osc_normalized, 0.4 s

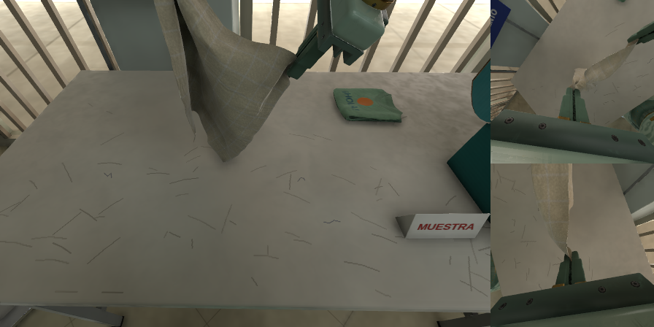R 545 -77 244, 29 40 -87, 96 -11 27, 2. L 550 106 374, 38 1 -92, -80 -49 -34, 2. Base. Head 0 50. Camera 214 0 415, 64 0 -77, 0 -100 0

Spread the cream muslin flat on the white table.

[0.013, -0.153, 0.154, -0.254, -0.094, -0.020, 1.00, 0.000, 0.014, -0.095, 0.123, -0.022, -0.296, 1.00, 0.000, 0.000, 0.000, 0.000, 0.000]
